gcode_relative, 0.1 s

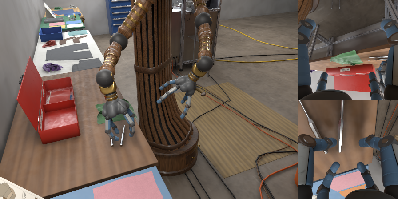R 126 -819 913, 30 -6 -95, 94 -18 30, 82, tips 0 -52 178, 49 0 178, 0 50 178, -49 0 178. L 245 -494 943, -53 -20 -82, 79 -46 -40, 195, tips 0 109 179, 110 0 179, 0 -110 179, -110 0 179. Base. Camera 654 -1505 1599, -42 75 -51, 88 47 -3

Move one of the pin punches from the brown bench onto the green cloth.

T1 G91 G1 X-2.2 Y1.5 Z-0.6 A0.3 B1.2 C0.2 S76.3
T1 M100 (thumb) 0.0 1.2 0.5
T1 M100 (index) -1.9 0.0 1.2
T1 M100 (ring) 1.0 0.0 0.5
